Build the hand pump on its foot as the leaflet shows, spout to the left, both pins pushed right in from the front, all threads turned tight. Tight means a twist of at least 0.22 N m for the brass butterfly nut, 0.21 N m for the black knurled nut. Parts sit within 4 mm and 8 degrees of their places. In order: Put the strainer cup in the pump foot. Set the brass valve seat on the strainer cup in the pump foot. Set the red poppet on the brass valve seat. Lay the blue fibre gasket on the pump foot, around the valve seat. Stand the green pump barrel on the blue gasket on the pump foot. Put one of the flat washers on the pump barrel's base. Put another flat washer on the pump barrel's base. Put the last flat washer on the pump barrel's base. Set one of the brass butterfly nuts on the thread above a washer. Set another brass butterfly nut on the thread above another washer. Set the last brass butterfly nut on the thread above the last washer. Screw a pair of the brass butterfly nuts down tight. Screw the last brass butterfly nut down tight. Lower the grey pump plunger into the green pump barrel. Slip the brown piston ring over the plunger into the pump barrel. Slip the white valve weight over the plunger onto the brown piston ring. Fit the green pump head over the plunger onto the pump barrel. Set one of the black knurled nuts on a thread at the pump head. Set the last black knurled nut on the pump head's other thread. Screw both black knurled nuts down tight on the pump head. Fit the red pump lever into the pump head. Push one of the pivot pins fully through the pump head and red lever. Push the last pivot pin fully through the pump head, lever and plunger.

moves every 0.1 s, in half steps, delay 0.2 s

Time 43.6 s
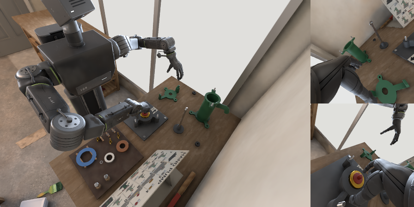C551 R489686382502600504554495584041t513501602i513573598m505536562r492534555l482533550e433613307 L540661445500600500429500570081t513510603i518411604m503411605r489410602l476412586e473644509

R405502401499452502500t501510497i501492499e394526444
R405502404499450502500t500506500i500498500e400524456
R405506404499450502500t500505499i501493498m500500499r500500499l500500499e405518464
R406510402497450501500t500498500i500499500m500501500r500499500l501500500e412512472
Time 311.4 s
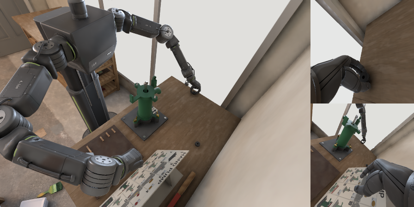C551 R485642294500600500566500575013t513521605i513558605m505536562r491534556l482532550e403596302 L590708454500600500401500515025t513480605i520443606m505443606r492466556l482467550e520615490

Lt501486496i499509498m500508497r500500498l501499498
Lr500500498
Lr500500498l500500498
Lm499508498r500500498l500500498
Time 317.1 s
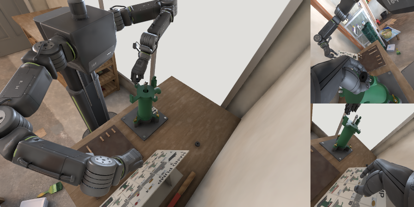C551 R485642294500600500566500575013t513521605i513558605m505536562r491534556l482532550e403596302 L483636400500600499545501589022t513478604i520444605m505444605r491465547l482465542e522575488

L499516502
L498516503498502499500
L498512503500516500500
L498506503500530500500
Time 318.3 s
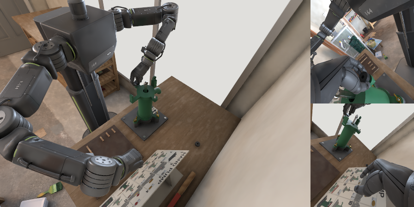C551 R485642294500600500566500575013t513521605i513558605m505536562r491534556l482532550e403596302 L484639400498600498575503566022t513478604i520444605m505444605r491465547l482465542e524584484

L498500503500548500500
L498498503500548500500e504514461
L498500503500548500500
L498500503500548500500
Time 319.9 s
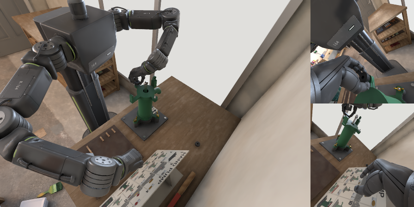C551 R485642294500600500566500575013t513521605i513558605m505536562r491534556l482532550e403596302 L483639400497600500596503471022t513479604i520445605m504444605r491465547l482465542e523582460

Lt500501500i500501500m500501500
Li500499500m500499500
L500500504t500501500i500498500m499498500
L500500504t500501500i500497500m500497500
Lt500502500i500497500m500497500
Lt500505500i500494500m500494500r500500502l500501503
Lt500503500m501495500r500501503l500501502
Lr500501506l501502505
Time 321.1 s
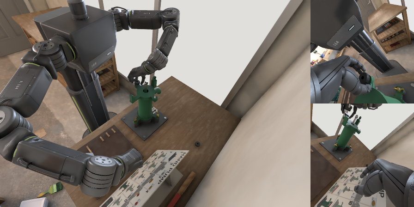C551 R485642294500600500566500575013t513521605i513558605m505536562r491534556l482532550e403596302 L483639400497600500596503471035t512485604i520437605m505436606r491466551l482466546e523582460

Ll500500501
Lr500500502l500500501
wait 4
L498498503
hold
hold
R475484527 L498480503e496474502
R452468551 L501460505e492452502
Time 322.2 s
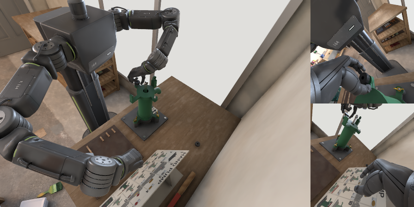C551 R485642294500600500566500575013t513521605i513558605m505536562r491534556l482532550e403596302 L483639400497600500596503471036t512485604i520437605m505436606r491466556l482467550e523582460

R427452575 L508444509498492499500e489438515
R413446586 L519442515498482499500e489440531
R414446589 L535450523500470500500e494456550
R424454581 L550458526500460500500e496470563
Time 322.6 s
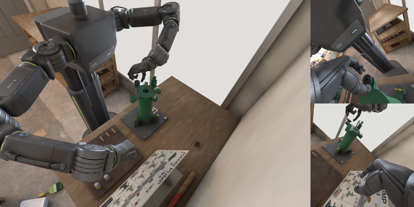C551 R478637302501600499567500575013t513521605i513558605m505536562r491534556l482532550e394595302 L484633400497600500596503474036t512485604i520437605m505436606r491466556l482467550e522576461

R449468556 L557464528500456500500
R473484531 L559466529501454498500
L558470531501454498500
L556472530503454499500
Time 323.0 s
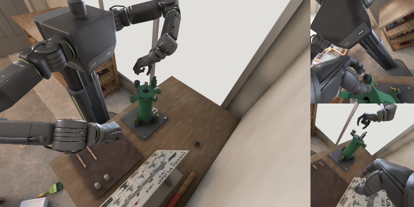C551 R467631313501600499567500575013t513521605i513558605m505536562r491534556l482532550e380592305 L491627404497600499600503492036t512485604i520437605m505436606r491466556l482467550e521569471

R498498503 L558478531500454500500e490494561
L560482532500454500500
L562488533500454500500
L562490533501454498500
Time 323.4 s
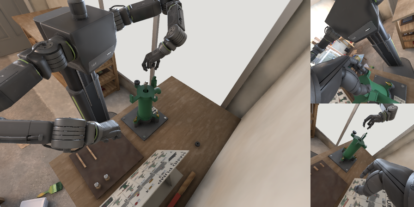C551 R466630314501600500566500575013t513521605i513558605m505536562r491534556l482532550e379592305 L501622408498600499598503519036t512485604i520437605m505436606r491466556l482467550e521568483

L563496534501454498500
L563498534501456498500
L564498532501456498500
L563498534501454498500
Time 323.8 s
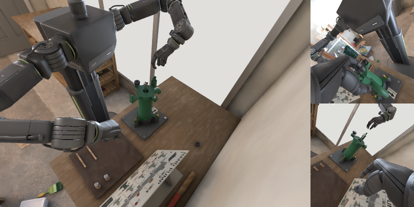C551 R466630315500600500566500575013t513521605i513558605m505536562r491534556l482532550e379592305 L512620413498600499589503545036t512485604i520437605m505436606r491466556l482467550e519569493

L563500534501454498500
L563500534500454500500
L564500532500454500500
L564500532501454498500
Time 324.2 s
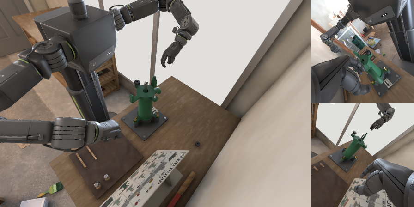C551 R466630315500600500566500575013t513521605i513558605m505536562r491534556l482532550e379592305 L524620419499600499572502569036t512485604i520437605m505436606r491466556l482467550e516571501

L564500532501454498500e487500527
L563498534501454498500
L564498532501454498500
L562498533501454498500
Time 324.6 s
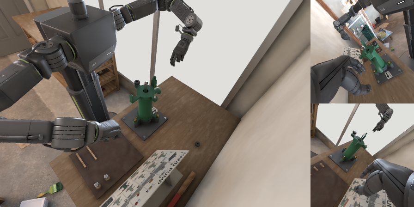C551 R466630315500600500566500575013t513521605i513558605m505536562r491534556l482532550e379592305 L534621424499600499554502584036t512485604i520437605m505436606r491466556l482467550e514572507

L564498532501454498500
L563498531501456498500
L559500529501458498500e495512513
L550500526501464498500
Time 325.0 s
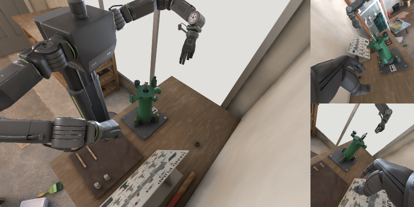C551 R466630315500600500566500575013t513521605i513558605m505536562r491534556l482532550e379592305 L545620429500600499530501595036t512485604i520437605m505436606r491466556l482467550e512573511

L533500519500474500500
hold
L504498505
hold
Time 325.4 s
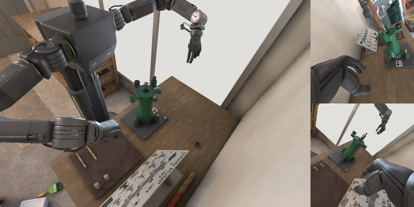C551 R466630315500600500566500575013t513521605i513558605m505536562r491534556l482532550e379592305 L554620433500600499509501600036t512485604i520437605m505436606r491466556l482467550e511574513

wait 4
R497498501 L497498501
hold
hold
L497500501 B500500497
B500502488
B500504475
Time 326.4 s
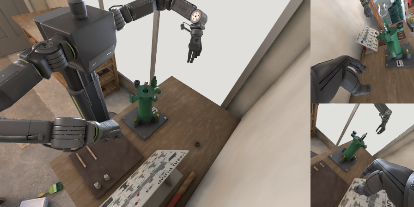C551 R466630314500600500566500575013t513521605i513558605m505536562r491534556l482532550e379592305 L555620433500600499507501600036t512485604i520437605m505436606r491466556l482467550e511574513

L497498501 B500507461
B500509450
B501511440
B501511432
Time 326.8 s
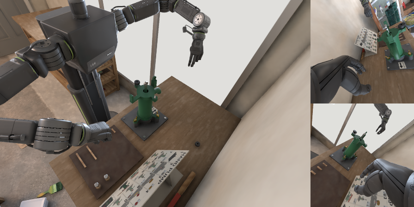C551 R458630312500600500571500570013t513521605i513558605m505536562r491534556l482532550e371592309 L555620425500600499513501599036t512485604i520437605m505436606r491466556l482467550e517574508

B501512425
B501513422
R497500501 B501514422
B501513424
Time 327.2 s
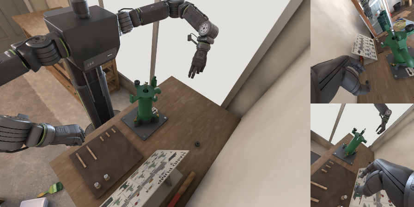C551 R433630309500600500585500553013t513521605i513558605m505536562r491534556l482532550e350592322 L553620397500600499535501594036t512485604i520437605m505436606r491466556l482467550e532574489

B500512428
B500511435
B500509443
B501507454
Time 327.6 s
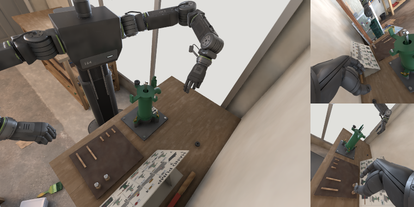C551 R411630311500600500594500535013t513521605i513558605m505536562r491534556l482532550e330592343 L545620375500600500552501585036t512485604i520437605m505436606r491466556l482467550e544574466

B501506466
B500504480
hold
hold
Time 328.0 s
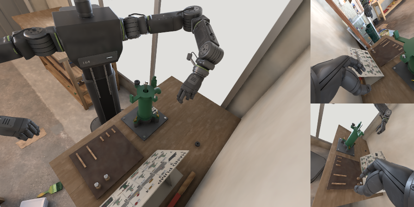C551 R395630314500600500598500521013t513521605i513558605m505536562r491534556l482532550e320592357 L537620358500600500564501577036t512485604i520437605m505436606r491466556l482467550e549574449

hold
hold
hold
hold
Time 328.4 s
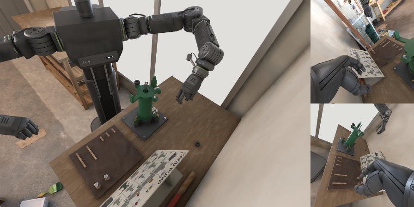C551 R394630315500600500598500521013t513521605i513558605m505536562r491534556l482532550e319592359 L537620358500600499565501576036t512485604i520437605m505436606r491466556l482467550e549574448

hold
hold
L524480495500488500500t500503500i500497500m500497499
L552462486500476500500
L583454476500464500500m500498500
